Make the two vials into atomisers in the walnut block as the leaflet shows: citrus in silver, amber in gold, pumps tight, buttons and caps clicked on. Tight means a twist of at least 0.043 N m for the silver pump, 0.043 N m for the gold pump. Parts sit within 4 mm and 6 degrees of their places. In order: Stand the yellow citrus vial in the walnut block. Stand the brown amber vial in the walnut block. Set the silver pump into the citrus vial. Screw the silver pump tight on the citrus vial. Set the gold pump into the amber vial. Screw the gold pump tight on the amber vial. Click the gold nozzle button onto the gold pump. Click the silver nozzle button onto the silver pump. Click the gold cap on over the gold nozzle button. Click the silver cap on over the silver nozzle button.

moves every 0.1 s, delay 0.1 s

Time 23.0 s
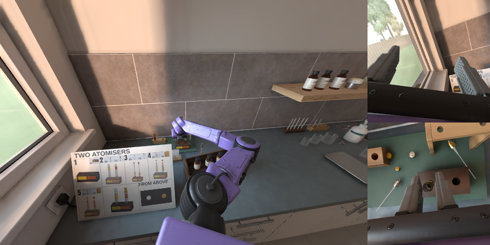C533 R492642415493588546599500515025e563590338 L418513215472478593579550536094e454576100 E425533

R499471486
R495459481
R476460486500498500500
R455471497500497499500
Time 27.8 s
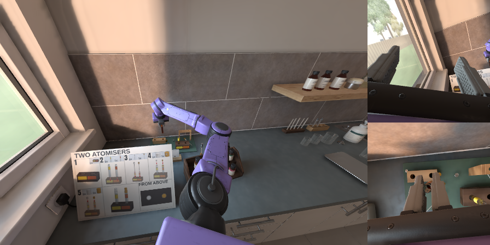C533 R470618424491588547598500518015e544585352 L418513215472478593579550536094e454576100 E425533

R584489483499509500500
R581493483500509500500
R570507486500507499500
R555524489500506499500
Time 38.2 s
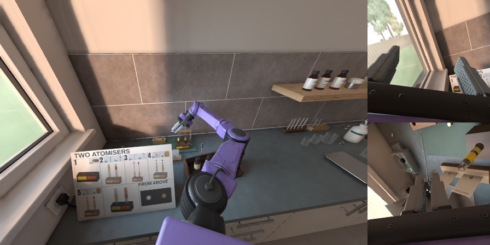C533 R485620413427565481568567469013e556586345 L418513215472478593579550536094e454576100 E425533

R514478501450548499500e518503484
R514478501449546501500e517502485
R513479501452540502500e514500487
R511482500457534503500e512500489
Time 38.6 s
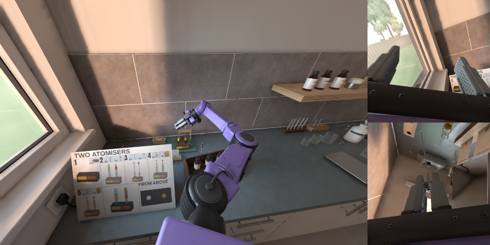C533 R490613413418556488533531411013e561587340 L418513215472478593579550536094e454576100 E425533

R508486500467525503500
R506491500477517502500
R503495500488509501500
hold
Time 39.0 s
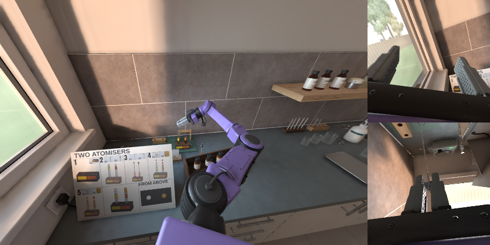C533 R492609413414550492510501401013e564587337 L418513215472478593579550536094e454576100 E425533

hold
hold
R502504501
R503508502
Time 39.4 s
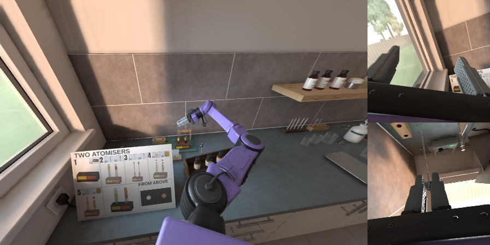C533 R492609413414550492509500400013e564587337 L418513215472478593579550536094e454576100 E425533

R503512502499500500500
R501515501
R500524500
R500533500
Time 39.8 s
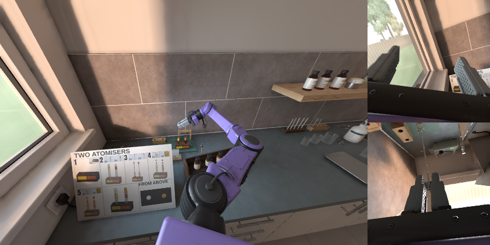C533 R493614413414550492509499400013e564588337 L418513215472478593579550536094e454576100 E425533

R500542500
R500544500
R500538500
R500527500
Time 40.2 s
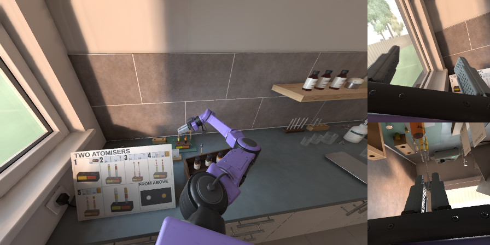C533 R493628413414550492509499400013e563593337 L418513215472478593579550536094e454576100 E425533

R500515500
hold
hold
hold
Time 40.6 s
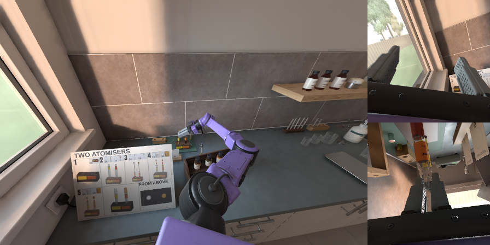C533 R493632414414550492509500400013e562594338 L418513215472478593579550536094e454576100 E425533

hold
R501500499
R501501499
R501503499
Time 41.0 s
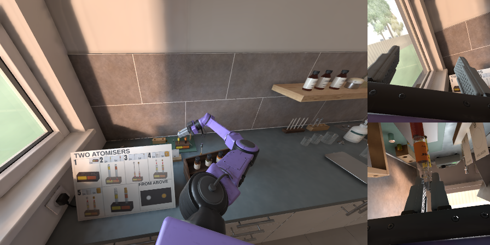C533 R493632413414550492509500400013e562594337 L418513215472478593579550536094e454576100 E425533

R500504499
R500506500
R500507500
R500507500
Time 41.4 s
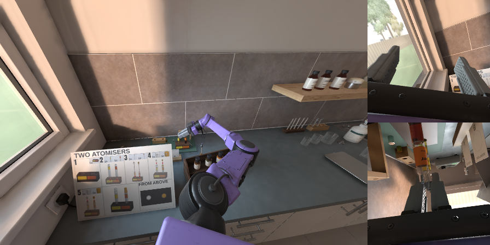C533 R493634413414550492509500400013e562595337 L418513215472478593579550536094e454576100 E425533

R500506499
hold
hold
R500501500500500500500
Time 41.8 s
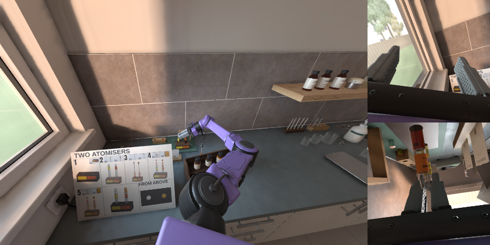C533 R493635413414550492509500400013e562595337 L418513215472478593579550536094e454576100 E425533

hold
hold
hold
R500500500500500500511
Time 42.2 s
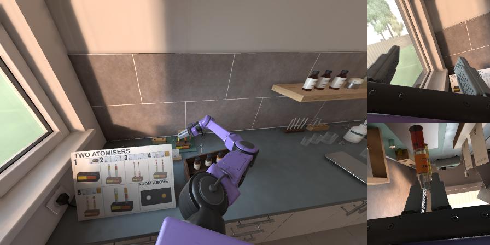C533 R493635413414550492509500400013e562595338 L418513215472478593579550536094e454576100 E425533

hold
hold
hold
R500498500
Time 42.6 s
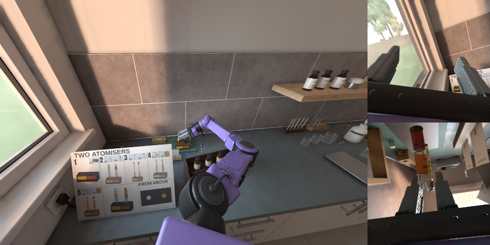C533 R493635413414550492509500400024e562595337 L418513215472478593579550536094e454576100 E425533

R500491500
R500482500501499500500
R500468500509495499500
R500459499519489497500
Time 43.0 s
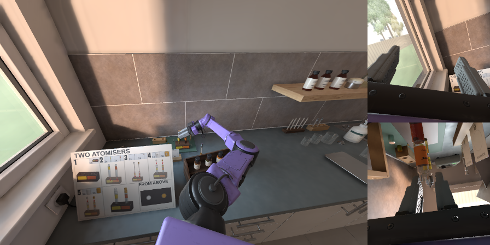C533 R493630413414550492510502401024e563594337 L418513215472478593579550536094e454576100 E425533

R499465499533479495500e502480503
R498479499543471493500
R498494500549464492500
R499502501551461491500
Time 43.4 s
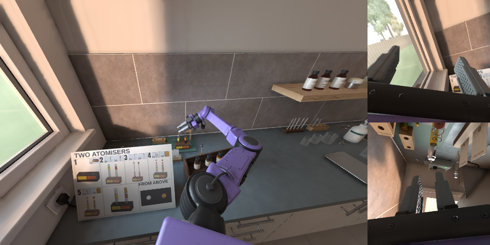C533 R493621413420560492538540417024e563589338 L418513215472477593579550536094e454576100 E425533

R499505501550458491500
R499506500549456491500
R499505499547454491500
R500505499545453490500
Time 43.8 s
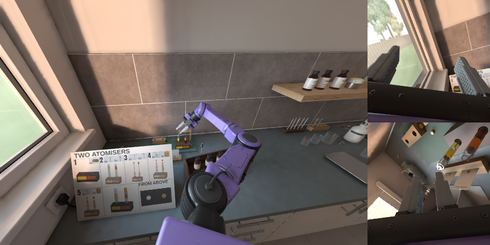C533 R493623413431572493572566477024e562586339 L418513215472478593579550536094e454576100 E425533

R500505500543451490500e496485505
R500504500541449490500
R500505500538447490500
R500504500536446489500
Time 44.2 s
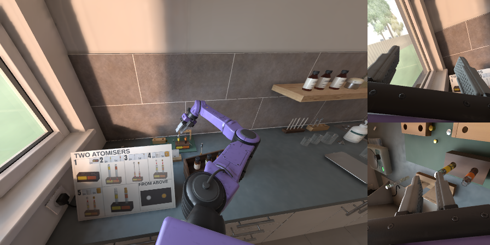C533 R493625413443582494574554540024e561583341 L418513215472478593579550536094e454576100 E425533

R500504500533444489500
R500504500531443489500
R500504500529442489500
R500504500527441489500e490486508
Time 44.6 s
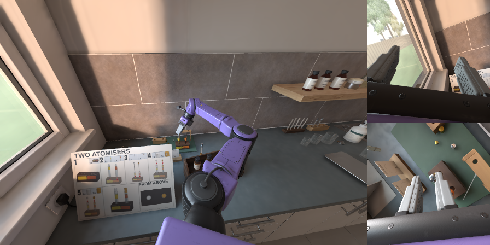C533 R493626413459591496527516595024e558579343 L418513215472478593579550536094e454576100 E425533

R500504500524439488500
R501504500521438487500
R500504500518438487500
R501503500516438487500
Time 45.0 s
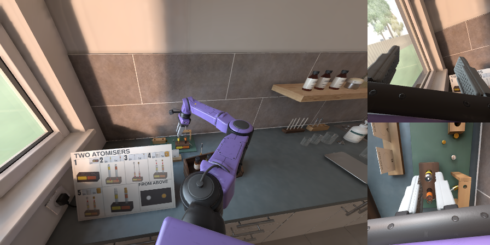C533 R493628413476597497459492591024e554574346 L418513215472478593579550536094e454576100 E425533

R500503500513437488500
R501503500511437488500e487488507
R500503500508443488500
R500503500505451489500
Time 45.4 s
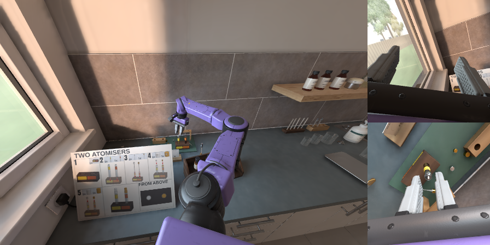C533 R493628413489599499413491548024e551572348 L418513215472478593579550536094e454576100 E425533

R500501500503463491500
R500501499501475494500
R501500500501486497500
hold
